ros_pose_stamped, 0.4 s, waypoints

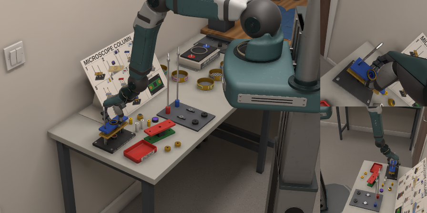R 561 -248 90, 0 0 -100, 88 -47 0, 39, tips 15 21 124, 24 75 125, 7 75 125. Base. Camera 172 1423 1220, 10 -84 -53, -99 -12 0
pose: {position: {x: 0.5612, y: -0.2481, z: 0.0904}, orientation: {x: -0.857, y: -0.515, z: -0.001, w: 0.001}}
gripper: {position: 0.0391}
thumb: {thumb_x: 0.0151, thumb_y: 0.0206, thumb_z: 0.1242}
index: {index_x: 0.0238, index_y: 0.0746, index_z: 0.1253}
middle: {middle_x: 0.0067, middle_y: 0.0747, middle_z: 0.1254}
base: {forward: 0.0000, left: 0.0000, turn_left: 0.000}

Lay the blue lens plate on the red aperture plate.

pose: {position: {x: 0.5607, y: -0.2482, z: 0.1722}, orientation: {x: -0.858, y: -0.514, z: 0.000, w: 0.000}}
gripper: {position: 0.0245}
thumb: {thumb_x: 0.0161, thumb_y: 0.0360, thumb_z: 0.1212}
index: {index_x: 0.0227, index_y: 0.0647, index_z: 0.1242}
middle: {middle_x: 0.0064, middle_y: 0.0665, middle_z: 0.1236}
